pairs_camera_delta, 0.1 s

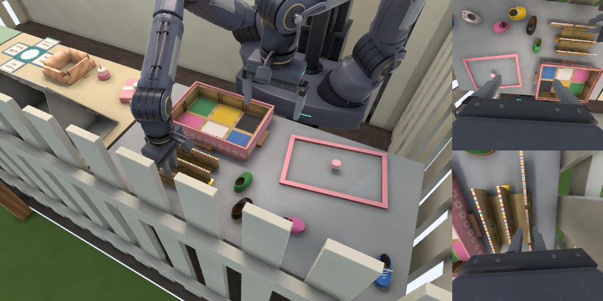R -151 44 816, 4 64 77, -47 69 -55, 20. L 104 -103 682, 4 63 77, -88 -34 33, 110. Base. Camera 732, -4 -63 -77

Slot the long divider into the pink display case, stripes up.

R: position x=+0 y=+3 z=+3 | L: position x=+0 y=+0 z=+0 | base forward=+0 left=+0 turn_left=+0.0
